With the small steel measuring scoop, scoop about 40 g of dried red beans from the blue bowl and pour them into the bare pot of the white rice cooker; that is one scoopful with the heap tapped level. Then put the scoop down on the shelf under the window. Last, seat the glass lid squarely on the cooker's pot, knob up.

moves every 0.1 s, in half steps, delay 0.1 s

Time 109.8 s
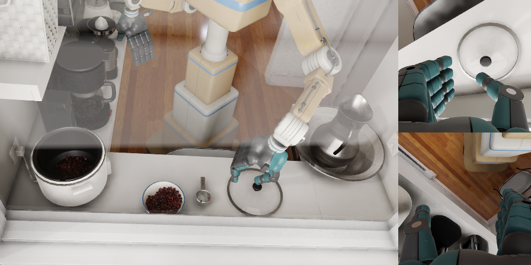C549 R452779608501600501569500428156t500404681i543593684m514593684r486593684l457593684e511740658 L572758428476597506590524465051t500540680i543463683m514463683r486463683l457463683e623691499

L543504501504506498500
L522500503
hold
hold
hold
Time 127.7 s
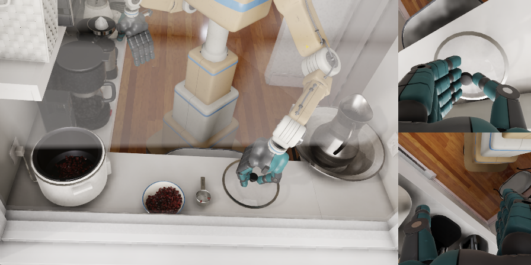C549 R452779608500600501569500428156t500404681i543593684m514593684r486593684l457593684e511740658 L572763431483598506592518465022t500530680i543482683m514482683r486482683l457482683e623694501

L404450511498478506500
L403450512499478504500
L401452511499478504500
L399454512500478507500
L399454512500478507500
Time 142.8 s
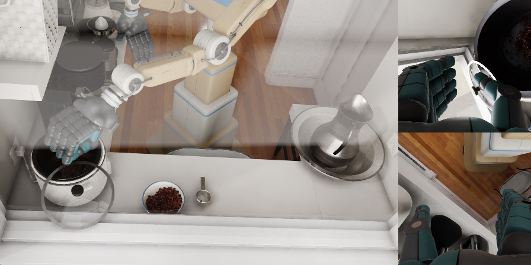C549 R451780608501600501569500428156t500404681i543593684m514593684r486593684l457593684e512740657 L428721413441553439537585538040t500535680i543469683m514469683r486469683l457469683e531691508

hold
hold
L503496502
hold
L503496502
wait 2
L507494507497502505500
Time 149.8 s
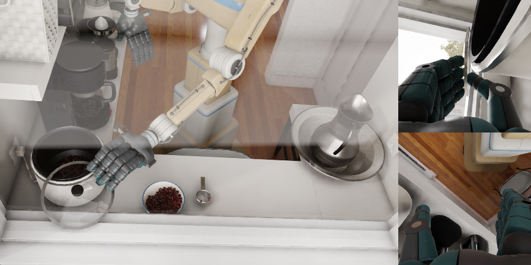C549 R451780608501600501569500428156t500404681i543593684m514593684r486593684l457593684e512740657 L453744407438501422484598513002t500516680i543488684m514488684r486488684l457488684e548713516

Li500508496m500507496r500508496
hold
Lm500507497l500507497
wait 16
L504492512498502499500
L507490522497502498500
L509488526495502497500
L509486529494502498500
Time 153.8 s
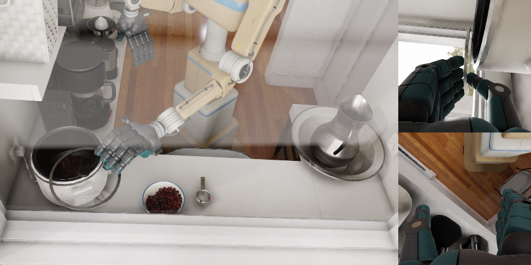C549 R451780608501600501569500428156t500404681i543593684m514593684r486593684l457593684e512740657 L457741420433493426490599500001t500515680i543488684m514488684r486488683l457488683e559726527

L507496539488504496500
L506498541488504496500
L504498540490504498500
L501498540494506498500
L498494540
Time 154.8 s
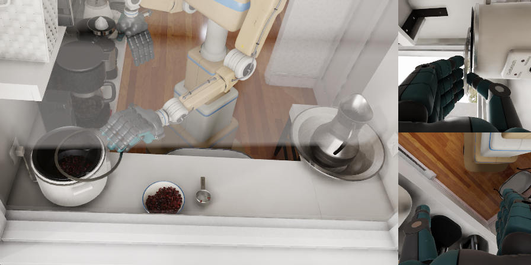C549 R451780608501600501569500428156t500404681i543593684m514593684r486593684l457593684e512740657 L455742441428488432492599491001t500515680i543488683m514488684r486488683l457488683e565733541

L485498536500504500500
L485498531498504499500
L486498527498504499500
hold
L498496506
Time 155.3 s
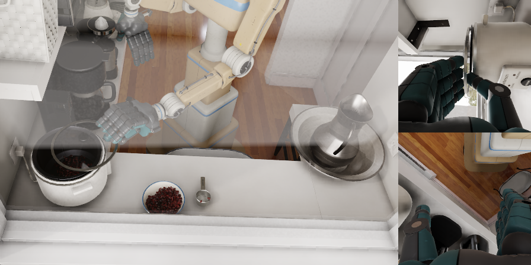C549 R451780608501600500569500428156t500404681i543593684m514593684r486593684l457593684e512740657 L451742448426488434491599491001t500515680i543488683m514488684r486488683l457488683e563734545

L502496501500500500500
hold
hold
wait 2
L502498501
L502500501
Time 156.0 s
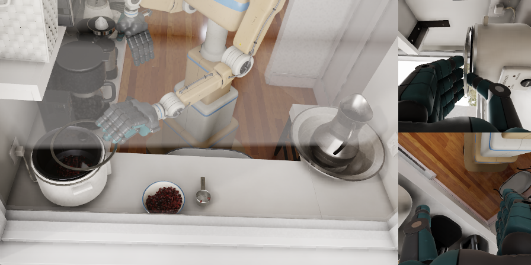C549 R451780608501600500569500428156t500404681i543593684m514593684r486593684l457593684e512740657 L451742448426488434491599492001t500515680i543488683m514488684r486488683l457488683e563734545

hold
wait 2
L502498501
L500500500
L498500499
L498498499t500487495i500506498m500506498r500506498l500506498
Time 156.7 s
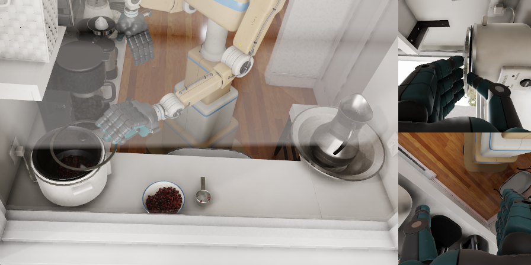C549 R451780608501600500569500428156t500404681i543593684m514593684r486593684l457593684e512740657 L451743448426487434491599492001t500515680i543488683m514488684r486488683l457488683e563734545

Lt500496498i500502499m500502499r500502499l500502499
Lt500501500i500499500m500499500r500499500l500499500
Lt500501500i500499500m500499500r500499500l500499500
Lt500501500i500498500m500498500r500498500l500498500
Lt500502500i500498500m500497500r500498500l500498500
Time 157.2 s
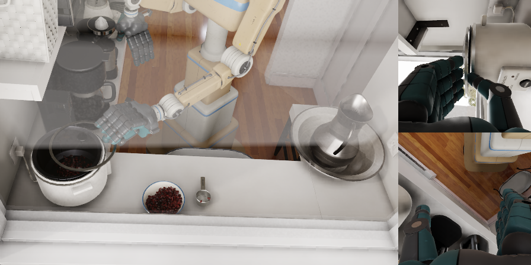C549 R451780608501600500569500428156t500404681i543593684m514593684r486593684l457593684e512740657 L451743447426488434491599492005t500517681i543487684m514487684r486487684l457487684e562734544

Lt500505500i500494500m500494500r500494500l500494500
Lt500512500i500489500m500488500r500489500l500489500
Lt500515499i500489500r500489500l500490500
Lt500509500
Lt500504500
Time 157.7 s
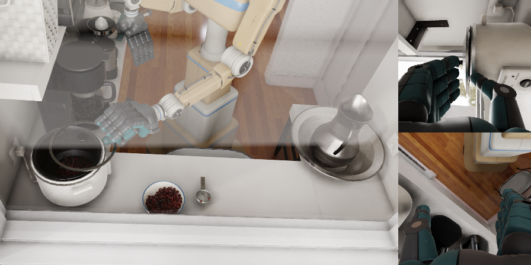C549 R451780608501600500569500428156t500404681i543593684m514593684r486593684l457593684e512740657 L451743447426488434491599492027t500528681i543476684m514476684r486476684l457476684e562734544

hold
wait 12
L515496510
L529496518
L542498524
L545494527
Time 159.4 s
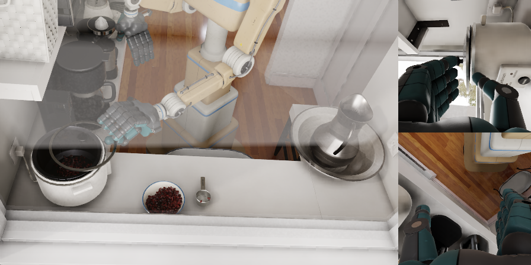C549 R451780608501600501569500428156t500404681i543593684m514593684r486593684l457593684e512740657 L454743449426488434492599492030t500530681i543474684m514474684r486474684l457474684e565735547

L540484523
L529472518
L513468509
L500470503
L492478497
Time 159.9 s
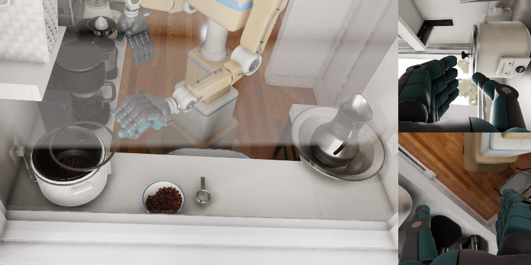C549 R451780608501600500569500428156t500404681i543593684m514593684r486593684l457593684e511740657 L462739454426488434492599492030t500530681i543474684m514474684r486474684l457474684e573738554

L489488495
L487494494
L486494492
L486494492
L486492492
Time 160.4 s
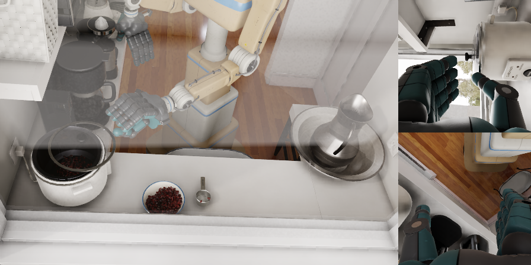C549 R451780608501600500569500428156t500404681i543593684m514593684r486593684l457593684e512740657 L458736452426488434491599491030t500530681i543474684m514474684r486474684l457474684e569737550

L486492492t500499500
L486494492
L486496492
L486496492
L486496492
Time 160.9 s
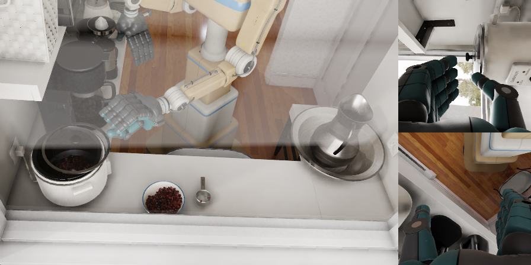C549 R451780608501600500569500428156t500404681i543593684m514593684r486593684l457593684e512740657 L454735449426488434491599492030t500529681i543474684m514474684r486474684l457474684e566736548

L487496494t500501500
L493498495
hold
hold
Lt500502500
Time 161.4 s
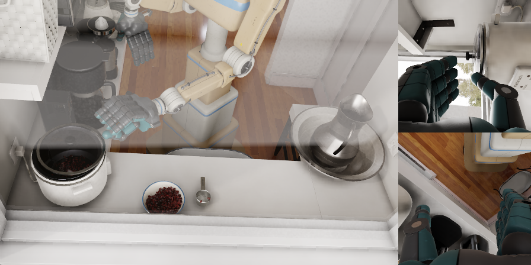C549 R451780608501600500569500428156t500404681i543593684m514593684r486593684l457593684e512740657 L451735447426488434491599491029t500528680i543474684m514474684r486474684l457474684e564734545

hold
hold
L498496499t500502500
L496496495
L495498494
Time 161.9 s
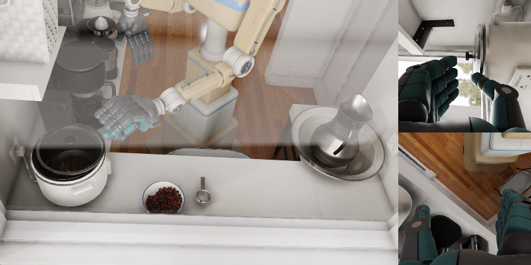C549 R451780608501600500569500428156t500404681i543593684m514593684r486593684l457593684e512740657 L451735447426488434491599492029t500528680i543474684m514474684r486474684l457474684e564734545

L493498493t500503501
L493498493
L491496491
Lt500505502
Lt500506502
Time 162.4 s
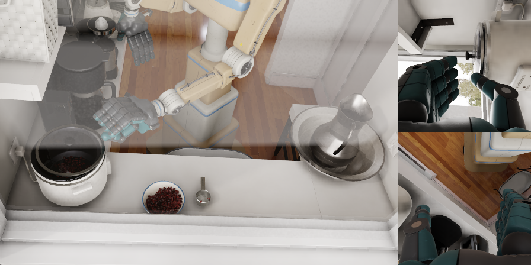C549 R451779608500600500569500428156t500404681i543593684m514593684r486593684l457593684e511740657 L450735445426488434491599492027t500527679i543474684m514474684r486474684l457474684e562733543

Lt500507502
hold
L496502502t500509503
L505502506503502500500
L512504511504502498500t500510503
L514508512506502495500t500510503
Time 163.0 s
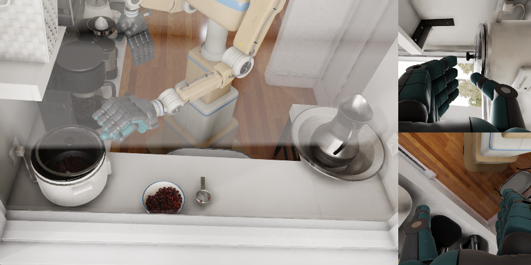C549 R451780608501600501569500428156t500404681i543593684m514593684r486593684l457593684e511740657 L450734445426488434491599492028t500527680i543474684m514474684r486474684l457474684e563733543

L514504512507504493500t500509502
L512506511509504491500
L510506510507504490500t500503500
L507504510507504490500t500497499
L507508510510504490500t500495499
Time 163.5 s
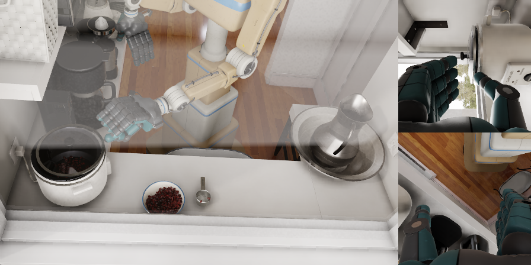C549 R451780608501600501569500428156t500404681i543593684m514593684r486593684l457593684e512740657 L453737447423498436499600499036t500535682i543474684m514474684r486474684l457474684e567735545

L509506509508506489500t500495499
L507508507508506489500
L504510505508504489500
L504510505508504489500
L501508506508504489500
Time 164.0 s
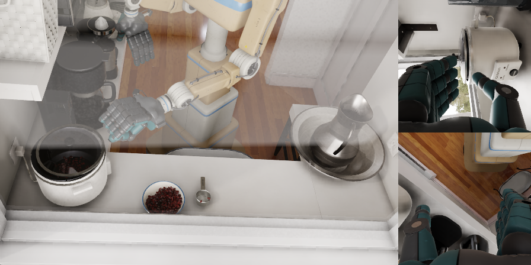C549 R451780608501600500569500428156t500404681i543593684m514593684r486593684l457593684e512740657 L455741449421512440510599507031t500531681i543474684m514474684r486474684l457474684e570735544

L501510506508504489500
L502508504508502489500
L500508503508502489500
L499508502508504489500
L499510502509504487500
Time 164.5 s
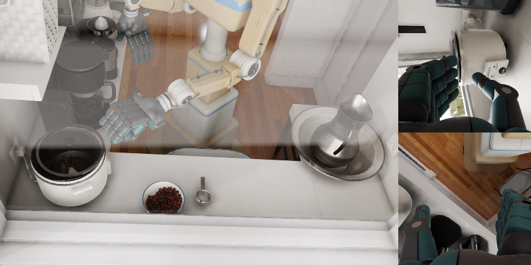C549 R451780608501600500569500428156t500404681i543593684m514593684r486593684l457593684e512740657 L455745450421525444521597515031t500530681i543474684m514474684r486474684l457474684e570735542

L499508502508504486500
L497506500506502487500
L496508499507502490500
L496508499506502492500
hold
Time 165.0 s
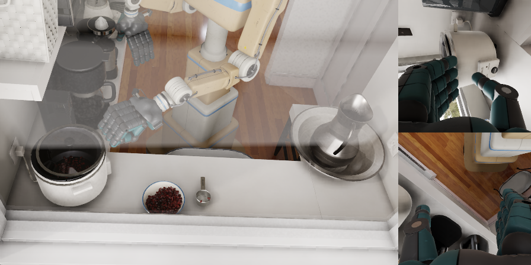C549 R451780608501600501569500428156t500404681i543593684m514593684r486593684l457593684e512740657 L454749449424538448532592521031t500530681i543474684m514474684r486474684l457474684e568733538

L500498503501500498500
hold
L500496503
hold
L502496501
L500494500
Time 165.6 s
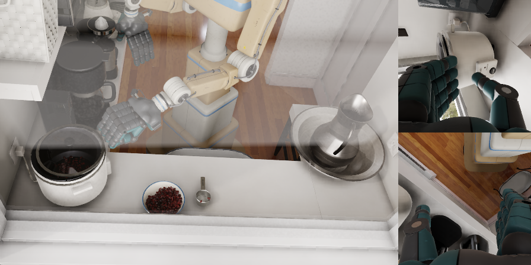C549 R451780608501600500569500428156t500404681i543593684m514593684r486593684l457593684e512740657 L453749449424541449534591522031t500530681i543474684m514474684r486474684l457474684e567732537

L495490497
L491488496
L492490497
L492492497
L492494497
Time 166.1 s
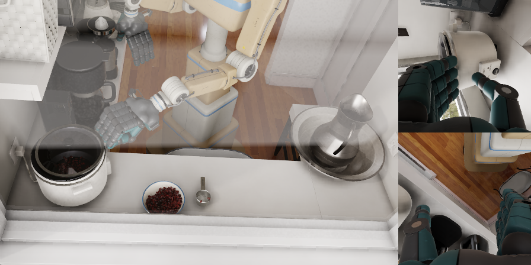C549 R451780608501600501569500428156t500404681i543593684m514593684r486593684l457593684e512740657 L451748448424541449534591522031t500530681i543474684m514474684r486474684l457474684e566731535

L492494497
L493494495
L495494497
hold
hold
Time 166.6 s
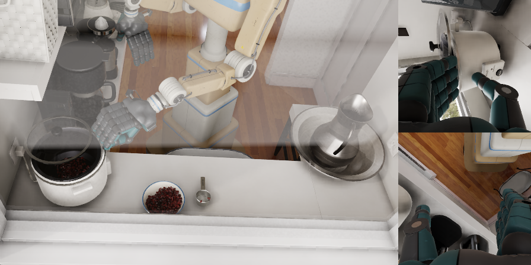C549 R451780608501600501569500428156t500404681i543593684m514593684r486593684l457593684e512740657 L449747446424541449534591522031t500530681i543474684m514474684r486474684l457474684e564730533

hold
hold
L500496503
hold
hold
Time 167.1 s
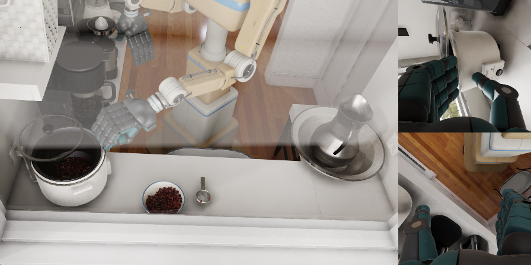C549 R451780608501600500569500428156t500404681i543593684m514593684r486593684l457593684e512740657 L449747446424541449534591522031t500530681i543474684m514474684r486474684l457474684e563730533

hold
hold
hold
hold
hold
L505482506
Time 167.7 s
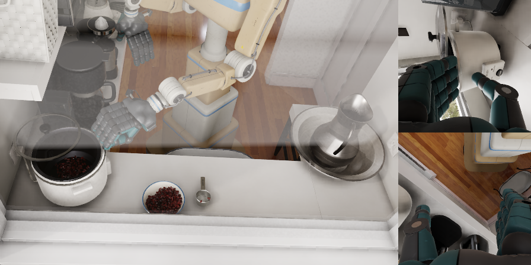C549 R451780608501600500569500428156t500404681i543593684m514593684r486593684l457593684e512740657 L449747446424541449534591522031t500530681i543474684m514474684r486474684l457474684e563730533

L509466509
L510450510502500501500
L507438510503500502500
L500422507508498503500
L490414503511496505500
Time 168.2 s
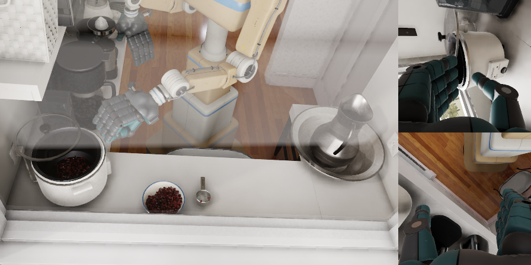C549 R451780608501600501569500428156t500404681i543593684m514593684r486593684l457593684e512740657 L451738448424541450533591523031t500530681i543474684m514474684r486474684l457474684e565730533

L474416499514494508500
L456426496517492507500
L438446498516494509500
L425472499514494508500
L421486498513494506500
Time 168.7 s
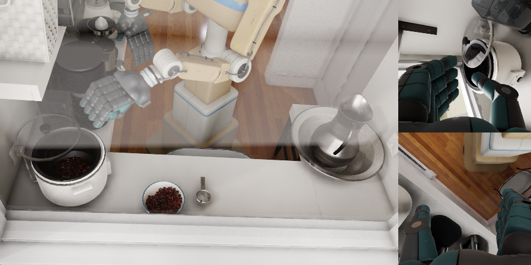C549 R451780608501600501569500428156t500404681i543593684m514593684r486593684l457593684e512740657 L440718447424543451525589539031t500530681i543474684m514474684r486474684l457474684e551721524

L418488498511494508500
L420492500511494508500
L420494500511494508500
L422494499511494508500
L425494499511494505500
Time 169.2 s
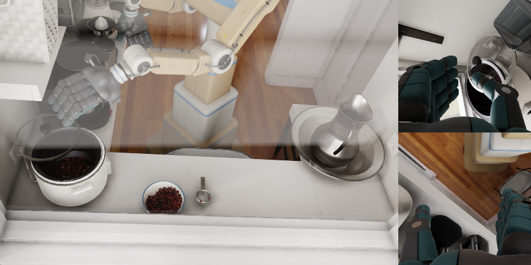C549 R451780608501600501569500428156t500404681i543593684m514593684r486593684l457593684e512740657 L417717445424544452516585551031t500530681i543474684m514474684r486474684l457474684e533708522

L438498501509496504500
L456504503505498503500
L470512504
L477516505500500503500
L482518505
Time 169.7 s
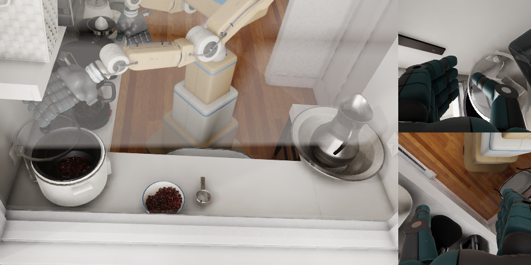C549 R451780608501600500569500428156t500404681i543593684m514593684r486593684l457593684e512740657 L403718445424544453513582556031t500530681i543474684m514474684r486474684l457474684e524697521

L487516505
L495506504
hold
hold
hold
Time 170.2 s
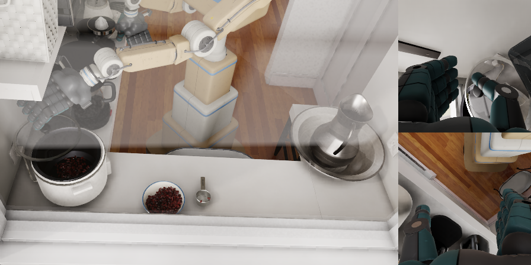C549 R451780608501600500569500428156t500404681i543593684m514593684r486593684l457593684e512740657 L398721445423544453512582556031t500530681i543474684m514474684r486474684l457474684e521693521

L505496503
hold
L505500503
L506506502
L510510500
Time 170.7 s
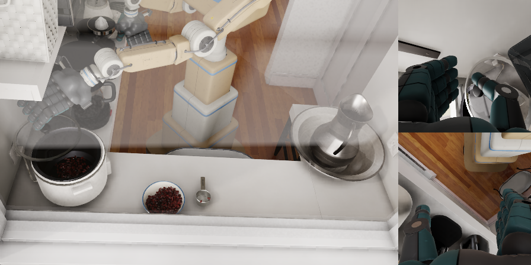C549 R451780608501600500569500428156t500404681i543593684m514593684r486593684l457593684e512740657 L399722445423544453512582556031t500530681i543474684m514474684r486474684l457474684e521693521

L514504498
L515498496
L516496494
L516496494
L516496494
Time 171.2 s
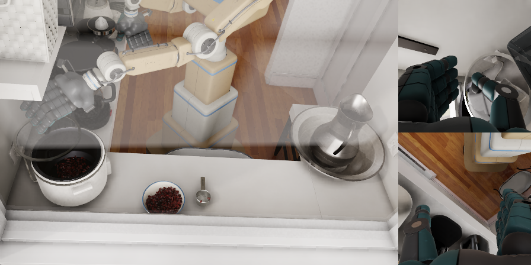C549 R451780608501600500569500428156t500404681i543593684m514593684r486593684l457593684e512740657 L401724443423544453512582556031t500530681i543474684m514474684r486474684l457474684e523695520

L517496493
L517496493
L517496493t500499499
L517494493
L517496493
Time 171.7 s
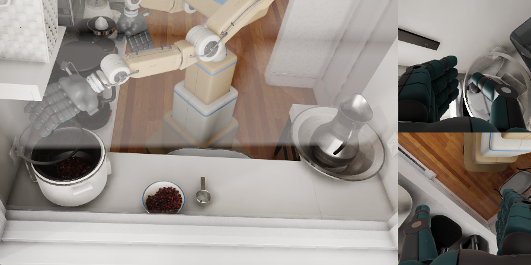C549 R451780608501600500569500428156t500404681i543593684m514593684r486593684l457593684e512740657 L404724440423544453512582556030t500529681i543474684m514474684r486474684l457474684e525697519

L515496493
L512496496t500501500
hold
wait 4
L505494503
hold
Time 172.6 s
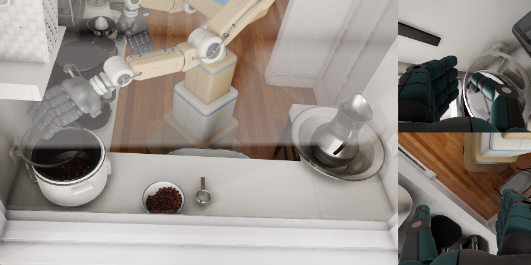C549 R451780608501600500569500428156t500404681i543593684m514593684r486593684l457593684e512740657 L407724439423544453512582556030t500529680i543474684m514474684r486474684l457474684e527698518

hold
hold
L500490503500496500500
L494486501501490498500
L491488499502486497500
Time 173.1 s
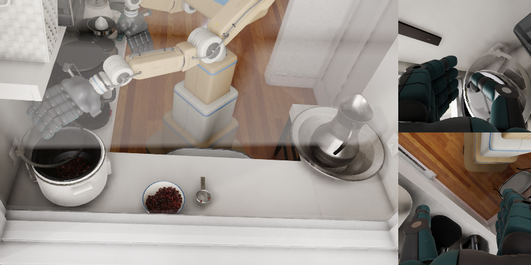C549 R451780608501600500569500428156t500404681i543593684m514593684r486593684l457593684e512740657 L406722438425544450510581557030t500529680i543474684m514474684r486474684l457474684e525697518

L492494494502486497500
L495498494500488497500
L500500497498492499500
L508502499500496500500
L514500498501496498500
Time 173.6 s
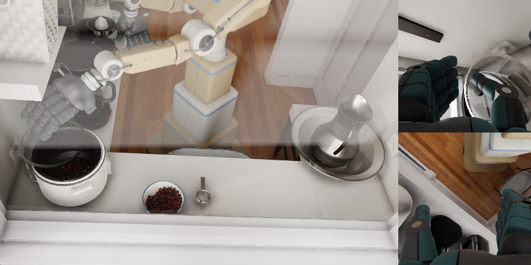C549 R451780608501600500569500428156t500404681i543593684m514593684r486593684l457593684e512740657 L404723436431546444507581559030t500529680i543474684m514474684r486474684l457474684e520691519

L517498497501496498500
L518496495501496498500
L519496494501494498500
L519496494501494498500
L518496495501494498500
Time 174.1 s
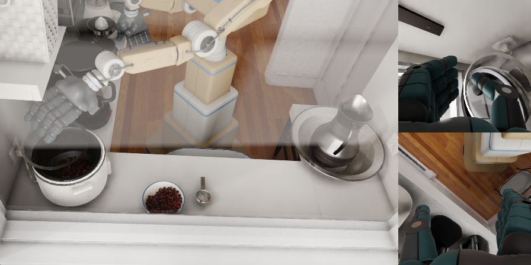C549 R451780608501600500569500428156t500404681i543593684m514593684r486593684l457593684e512740657 L407723434434548442505580560030t500529680i543474684m514474684r486474684l457474684e521692519

L518496495
L513496499500498500500
hold
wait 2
L507494500
L511494498
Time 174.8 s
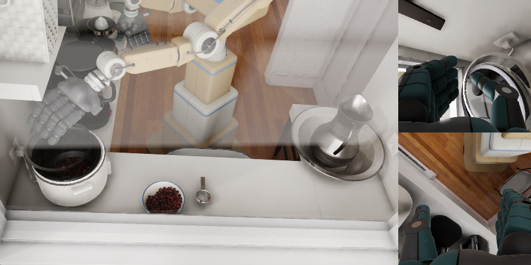C549 R451780608501600500569500428156t500404681i543593684m514593684r486593684l457593684e512740657 L409724433436548441504580560030t500529680i543474684m514474684r486474684l457474684e522693519

L514496498
L514496498
L512496496
L512496496
hold
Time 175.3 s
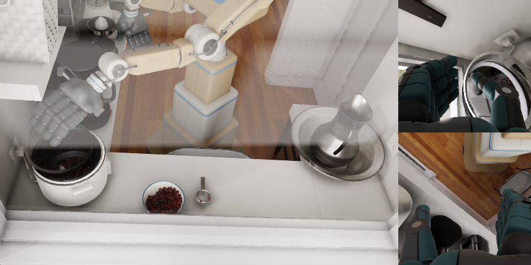C549 R451780608501600500569500428156t500404681i543593684m514593684r486593684l457593684e512740657 L411723432436548441504580560030t500529680i543474684m514474684r486474684l457474684e524695518

hold
hold
L506494502
L510494500
L511496498
L511496498
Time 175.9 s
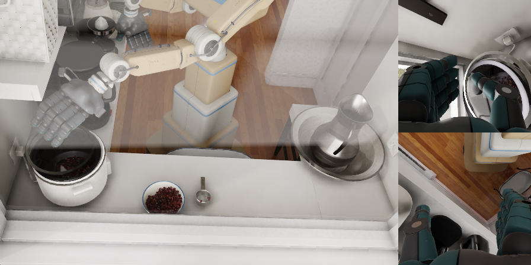C549 R451780608501600500569500428156t500404681i543593684m514593684r486593684l457593684e512740657 L413723431436548440504580560030t500529680i543474684m514474684r486474684l457474684e525695518

hold
L506496502
hold
hold
L503496502500494500500
L502496501501490498500
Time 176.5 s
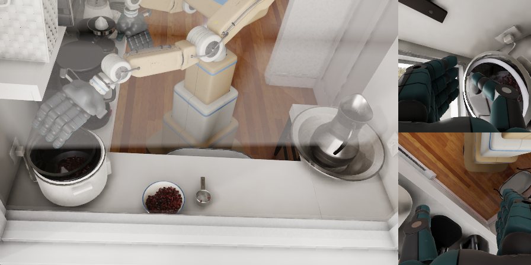C549 R451780608501600500569500428156t500404681i543593684m514593684r486593684l457593684e512740657 L414723430436548440504580560030t500529680i543474684m514474684r486474684l457474684e525695518

L499494502501484498500
L499496502501480498500
L500496503501484498500
L503494502501488498500
L507494500
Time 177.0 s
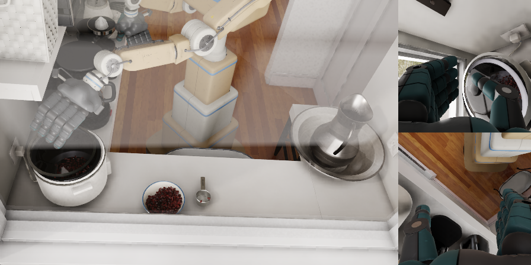C549 R451780608501600500569500428156t500404681i543593684m514593684r486593684l457593684e512740657 L413724429445550433497579561030t500529680i543474684m514474684r486474684l457474684e520691519

L512496501500496500500
L513496499
L512496501
hold
hold
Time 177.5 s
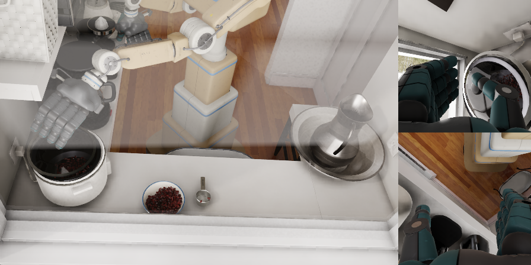C549 R451780608501600500569500428156t500404681i543593684m514593684r486593684l457593684e512740657 L414723429448550431494579562030t500529680i543474684m514474684r486474684l457474684e519690520

hold
hold
hold
L508494503
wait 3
L508494503
